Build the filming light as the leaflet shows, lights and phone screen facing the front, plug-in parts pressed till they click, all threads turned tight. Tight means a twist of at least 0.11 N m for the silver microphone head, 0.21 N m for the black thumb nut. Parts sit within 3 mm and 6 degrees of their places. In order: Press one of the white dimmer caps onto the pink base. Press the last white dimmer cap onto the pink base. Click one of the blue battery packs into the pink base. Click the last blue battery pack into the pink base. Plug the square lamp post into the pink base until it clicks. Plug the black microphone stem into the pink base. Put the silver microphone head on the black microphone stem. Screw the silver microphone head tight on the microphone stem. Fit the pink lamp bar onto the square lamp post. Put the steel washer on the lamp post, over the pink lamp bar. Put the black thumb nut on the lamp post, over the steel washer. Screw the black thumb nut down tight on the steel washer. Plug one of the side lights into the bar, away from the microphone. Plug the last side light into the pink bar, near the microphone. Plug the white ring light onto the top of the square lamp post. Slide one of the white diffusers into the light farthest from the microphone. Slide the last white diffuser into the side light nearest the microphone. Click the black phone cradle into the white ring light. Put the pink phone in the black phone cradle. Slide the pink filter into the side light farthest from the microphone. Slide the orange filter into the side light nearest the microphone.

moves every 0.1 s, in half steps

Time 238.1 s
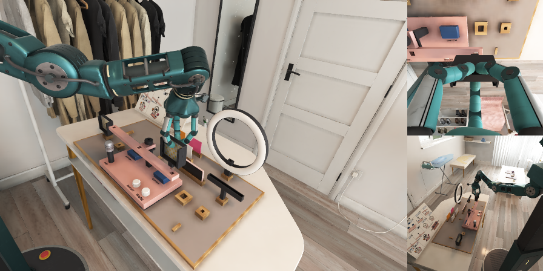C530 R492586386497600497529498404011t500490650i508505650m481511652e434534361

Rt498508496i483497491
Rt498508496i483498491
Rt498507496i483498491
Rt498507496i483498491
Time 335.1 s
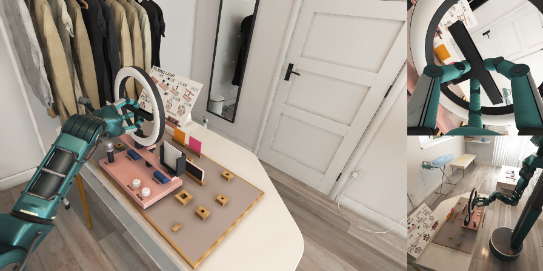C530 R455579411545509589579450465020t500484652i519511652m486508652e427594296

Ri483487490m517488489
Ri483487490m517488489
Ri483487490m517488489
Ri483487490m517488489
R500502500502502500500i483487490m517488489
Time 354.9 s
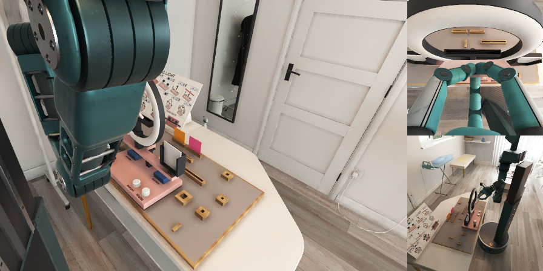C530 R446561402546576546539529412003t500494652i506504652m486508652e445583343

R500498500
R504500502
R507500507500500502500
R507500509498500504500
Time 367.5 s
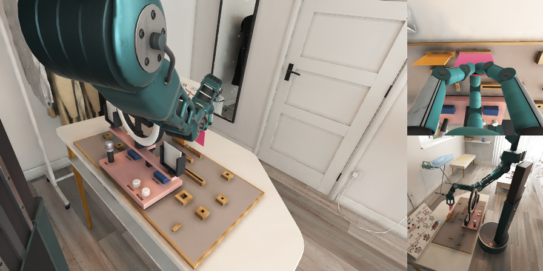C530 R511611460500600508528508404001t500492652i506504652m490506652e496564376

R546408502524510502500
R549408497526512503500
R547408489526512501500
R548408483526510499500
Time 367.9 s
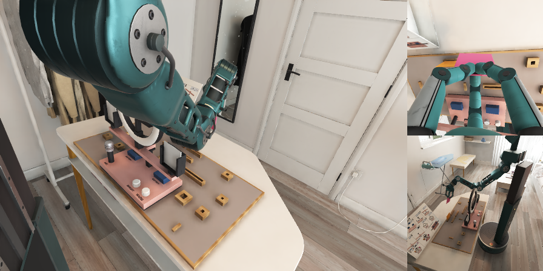C530 R521591459501596528519527406001t500492652i506504652m490506652e500567371

R547412472526510497500
R546412466526510497500
R546414460524510496500
R544416456525510494500
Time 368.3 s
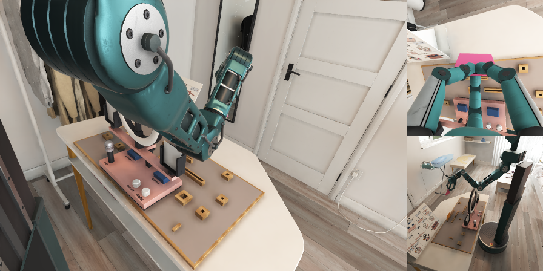C530 R532571452507588547514546412001t500492652i506504652m490506652e505570366

R541418448525510492500
R540422444523510492500
R538424439521510490500
R536426435521510490500
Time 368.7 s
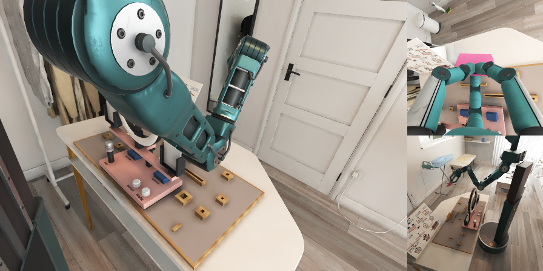C530 R541553439517577561511560421001t500492652i506504652m490506652e510573360

R533430431521510490500
R533434427519512488500
R531436425519514486500
R532440423517514486500
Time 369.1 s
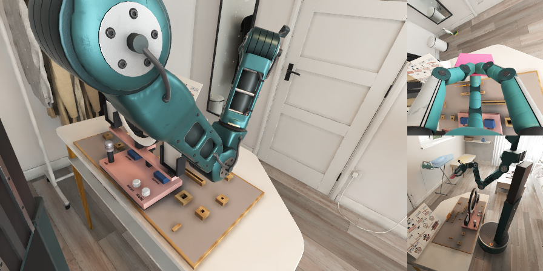C530 R548538423530565570510571430001t500492652i506504652m490506652e515574353

R530446425515514485500
R527452432513512487500
R521466450509510491500
R515480469505506492500
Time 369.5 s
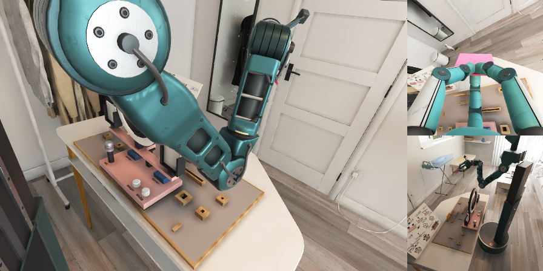C530 R554529410541555572511576436001t500492652i506504652m490506652e519575348

R505492488502504496500
R500498498
hold
hold
hold
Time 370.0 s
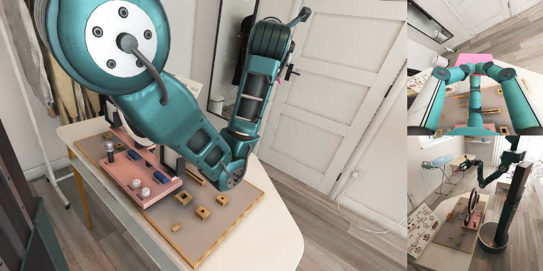C530 R554528409543554572511576436001t500492652i506504652m490506652e520575347

B499500504
B496500510
B493500518
B490500526
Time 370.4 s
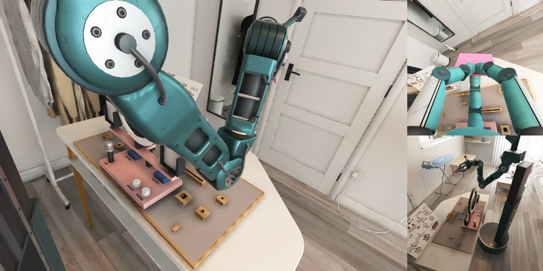C530 R550529411541555573513576436001t500492652i506504652m490506652e517575348

B487500534
R496498502 B484499540
B482499546
R498500500 B480499551
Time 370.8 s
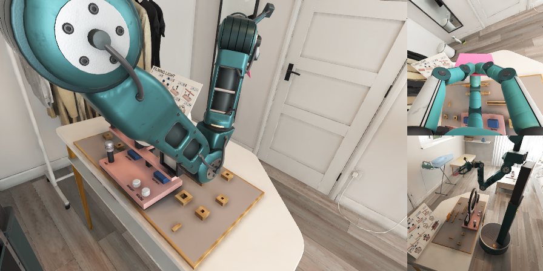C530 R530528419532555578520576438001t500492652i506504652m490506652e506575352

B478499557
B476499562
B474498567
B472498572
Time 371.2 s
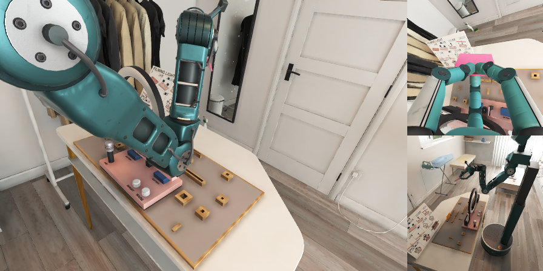C530 R499529426516555582531576443001t500492652i506504652m490506652e487575356

R496498498500498500500 B471498574
B469498577
B468498580
B468497582
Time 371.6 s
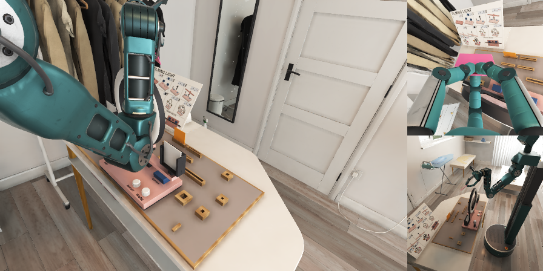C530 R457529425496555584544576452001t500492652i506504652m490506652e463575354

B468497583
R500500500 B468497582
B468497581
B468497580
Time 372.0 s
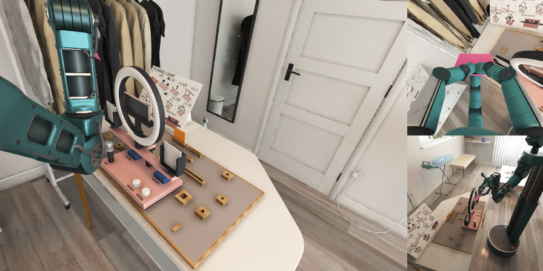C530 R414529414475555580555576465001t500492652i506504652m490506652e438575347

B469497578
B470497576
B471498572
B472498568
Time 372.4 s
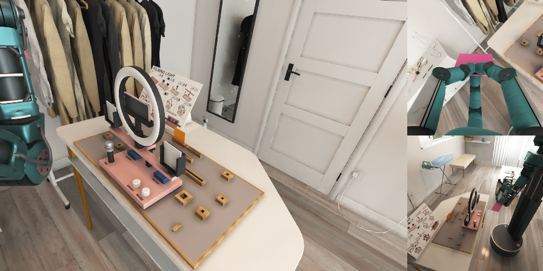C530 R378529394457555572562576479001t500492652i506504652m490506652e417575335

B474498566
B477498561
B479498555
B480498550
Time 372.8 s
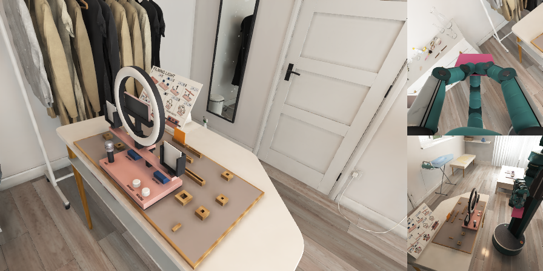C530 R353528372444555562564576491001t500492652i506504652m490506652e402575321

R504500502 B483499543
B486499536
B488499531
B491499525
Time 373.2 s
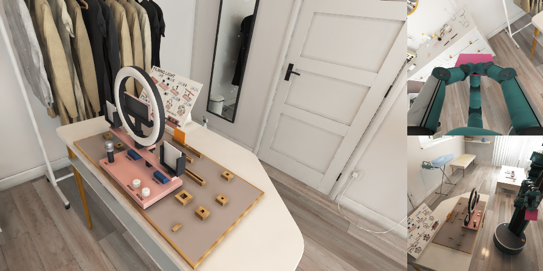C530 R341528357437555555565576499001t500492652i506504652m490506652e395575312

B494499517
R502500504 B497499510
hold
hold
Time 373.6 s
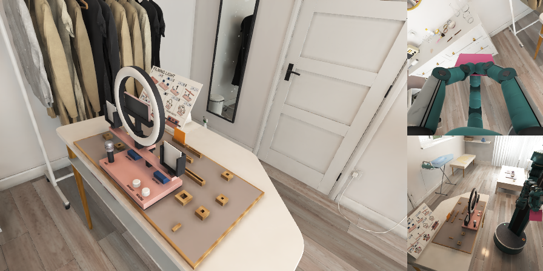C530 R338528353435555553565576501001t500492652i506504652m490506652e394575310

R500500502500502500500
hold
hold
R500500498
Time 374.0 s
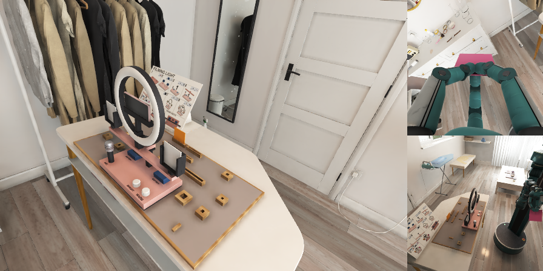C530 R338528353436555554565576501001t500492652i506504652m490506652e393575310

hold
hold
R512504505498502500500 B500500500
R527510511494504497500
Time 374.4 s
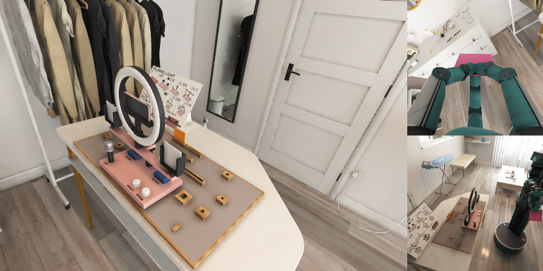C530 R338529354436555554565576500001t500492652i506504652m490506652e394575310

R552518521488506497500
R575524530484510496500
R589528533482512494500
R595530531480514494500
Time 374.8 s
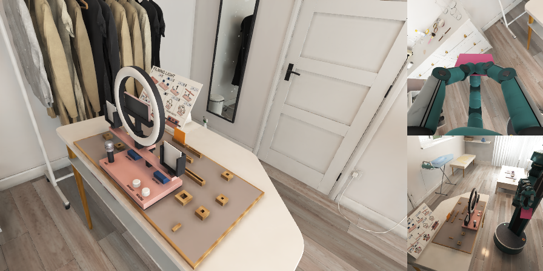C530 R353534359441562552567573487001t500492652i506504652m490506652e403575313

R598530528480514494500
R598530524481514492500
R598530522481516492500
R600528522481518492500
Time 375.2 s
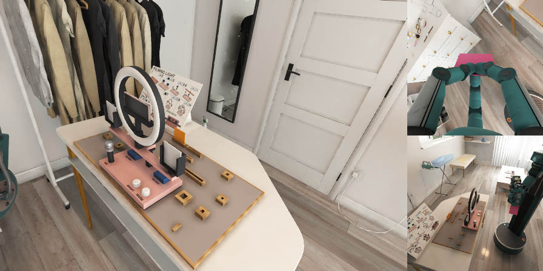C530 R375541364450572548568567470001t500492652i506504652m490506652e417575315

R601528520481518492500
R601528518483516492500
R601526518483516492500
R601524518483518492500
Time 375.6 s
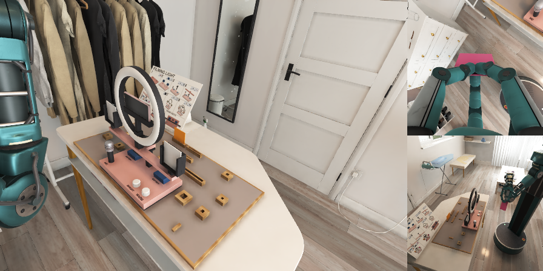C530 R398547368460581543566558452001t500492652i506504652m490506652e430574316

R601524516483518492500
R603524516483518492500
R603522514483520492500
R601522514483520492500
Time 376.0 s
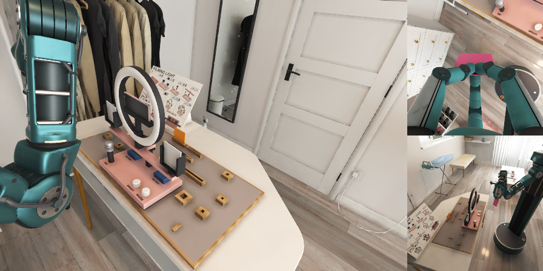C530 R421553372470588536561547436001t500492652i506504652m490506652e440572316

R603522512482518494500
R604524510482518494500
R604522508482520494500
R604522508482520494500
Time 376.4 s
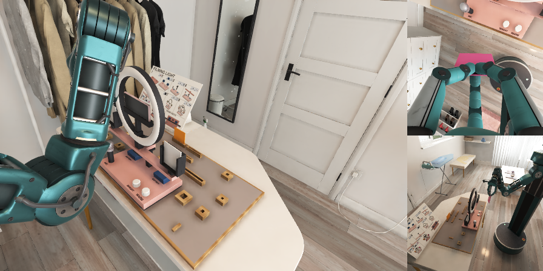C530 R444558374477593528552535422001t500492652i506504652m490506652e450568315

R604522508482520496500
R602524508480520496500
R604524510480520496500
R603522512482520496500
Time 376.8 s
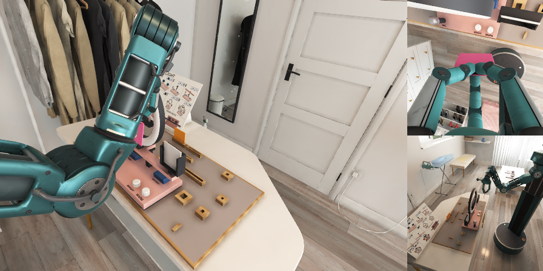C530 R467564375483597516540522411001t500492652i506504652m490506652e459562316

R597522514484520494500
R587520513485518492500
R561514510489512493500
R537508508494508495500
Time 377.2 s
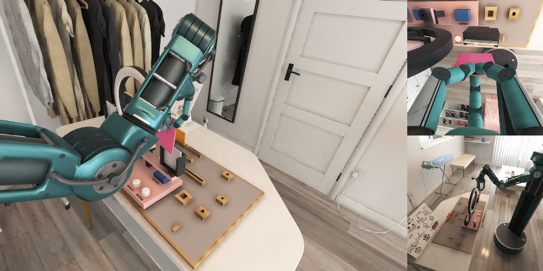C530 R486568377487599506530510405001t500492652i506504652m490506652e466554317

R516504506
hold
R500500500500500498500
hold
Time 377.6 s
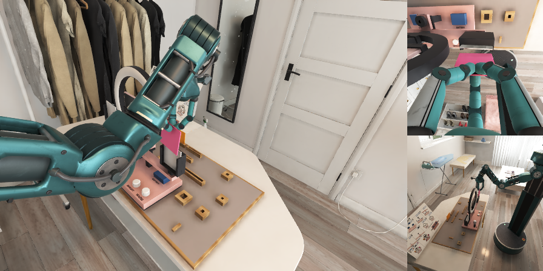C530 R488569378488599506528509404001t500492652i506504652m490506652e467553318

R498500502
R495500506497500494500
R493502507491500489500
R493502511487500487500
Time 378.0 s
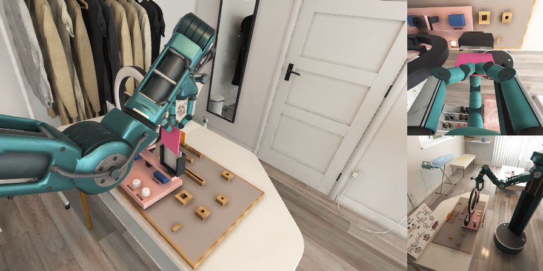C530 R488569379493600503528505404001t500492652i506504652m490506652e465553319

R491502513487498485500
R493502511487498485500
R493504509487500485500
R495506508491500489500
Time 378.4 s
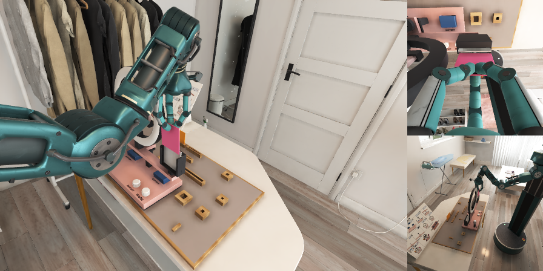C530 R487570381504600493529492405001t500492652i506504652m490506652e461550324

R497510506495500493500
hold
hold
R500500500
hold
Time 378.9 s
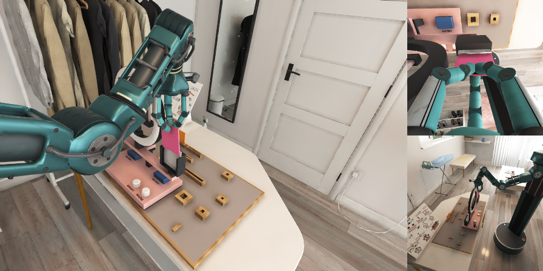C530 R486571382506599490528489405001t500492652i506504652m490506652e459550325

hold
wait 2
R500502500500500502500
R498504500
R498504500
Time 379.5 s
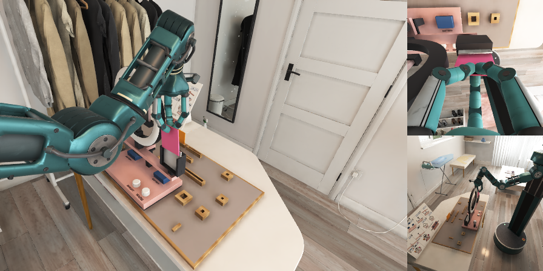C530 R486572382506599490528489405001t500492652i506504652m490506652e459550325

R498504500504500502500
R500504500506500505500
R504504496505500507500
R505504494505500507500
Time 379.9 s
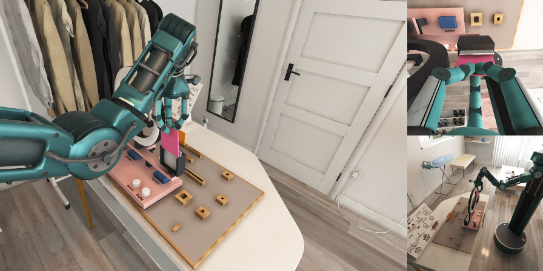C530 R486573382503600493529493404001t500492652i506504652m490506652e460552323

R505504494507500507500
R504506496507500507500
R504506496505500507500
R502504496504500504500
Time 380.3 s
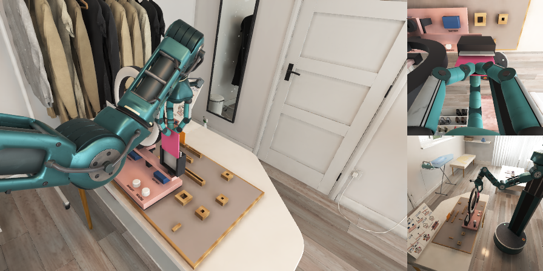C530 R487574381498600498529499404001t500492652i506504652m490506652e462553321

hold
R500502500
hold
R500500500
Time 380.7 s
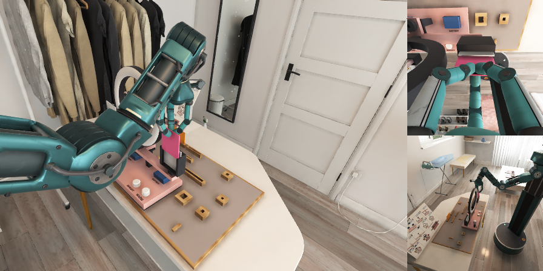C530 R487574381497600499529500404001t500492652i506504652m490506652e462554320

R500500500
R500508498
R500520498
R500530500
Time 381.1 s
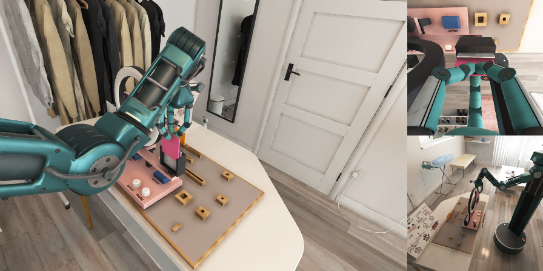C530 R487577380497600499529500404001t500492652i506504652m490506652e462555320

R500534500502500502500
R500532500
R500524500t500507496i491495494
R500512500t500503498i495497496m507496496
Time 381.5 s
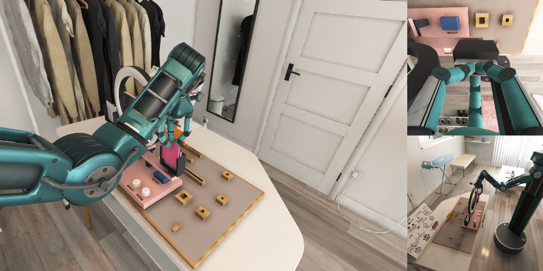C530 R488583381496600500529501404001t500492652i506504652m490506652e461558318

Rt500496499i503502499m500500498
Rt500491501i508505501m495503500
Rt500490501i509505501m495503500
Ri508504501m495503501
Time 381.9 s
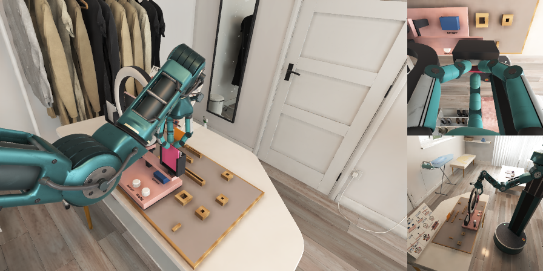C530 R487583380496600500529501404017t500483652i514508652m486508652e461559318

Ri503502500m498501500
Rt500499500
Rt500501500
Rt500501500
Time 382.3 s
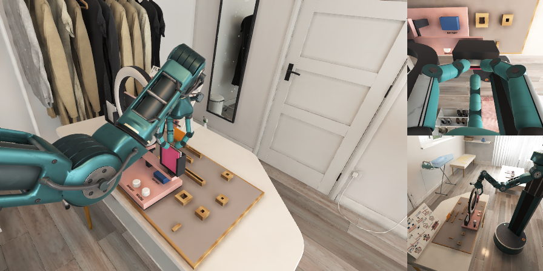C530 R487583380496600500529501404020t500482652i516509652m485509652e461559318

hold
hold
R500488500
R500478500t500497500i503501500m497502500
R500472500t500496500
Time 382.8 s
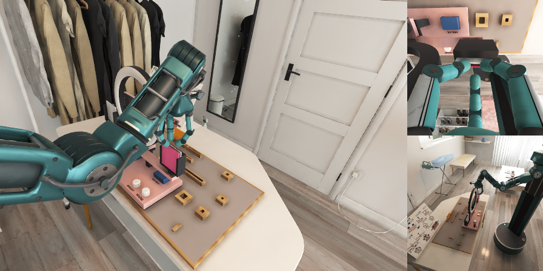C530 R487581380496600500529501404021t500482652i516509652m484509652e461557318

R504468500500498496500t500497500
R520462504501492490500
R538458506502486482500
R562452508505478470500
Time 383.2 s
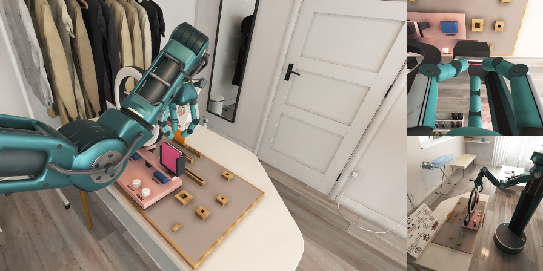C530 R492573381504600500534499406026t500479652i518511652m482511652e464552321

R580448508506468462500
R590448509504464458500
R592448509502464456500
R592448507499462454500
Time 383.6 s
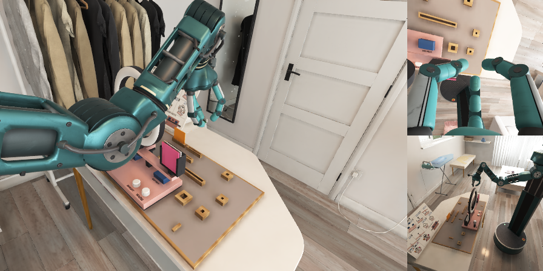C530 R512562383532594508555488418026t500479652i518511652m482511652e469543322

R592448505497458451500
R590448505493456451500
R590448503489452451500
R591450499483448452500
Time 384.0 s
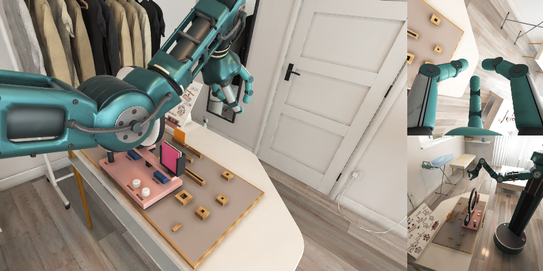C530 R533550385560578519570461441026t500479652i518511652m482511652e474535322

R585458494478446454500
R575470489474446457500
R561482488471450463500
R541492490476462476500
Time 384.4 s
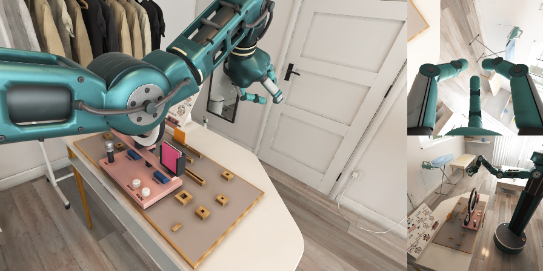C530 R550543383572562533569431480026t500479652i518511652m482511652e480526320

R523498492485476486500
R511500495493488493500
hold
hold
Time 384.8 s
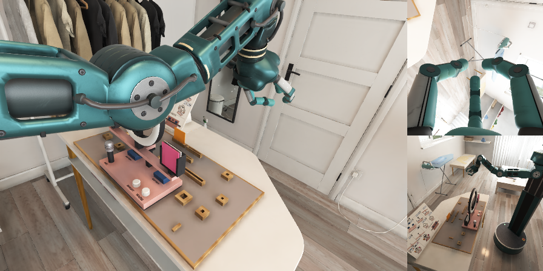C530 R553542382571560536566425493026t500479652i518511652m482511652e481524319

hold
hold
hold
B503500501
B509500502
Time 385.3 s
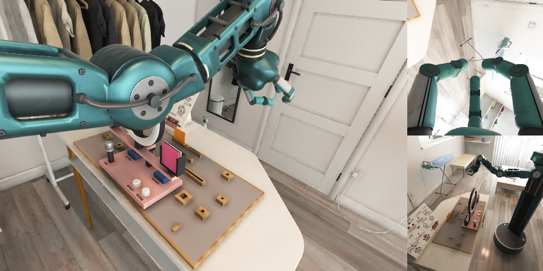C530 R553542382571560537566425493026t500479652i518511652m482511652e481524320

B517500504
B523500507
B530500509
B536500511
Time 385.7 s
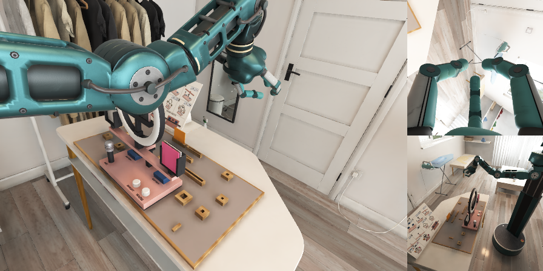C530 R548542396571560538566425494026t500479652i518511652m482511652e477524330

B541501512
B546501514
B551501513
B556501513
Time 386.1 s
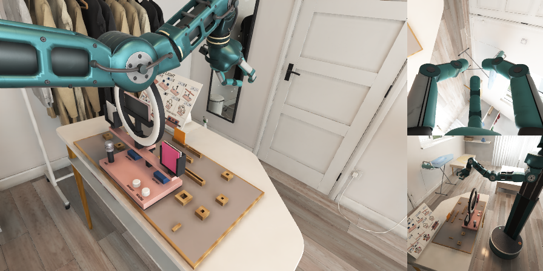C530 R536542421569560541567425497026t500479652i518511652m482511652e469524351

B561501515
B564501516
B567501517
B569501518
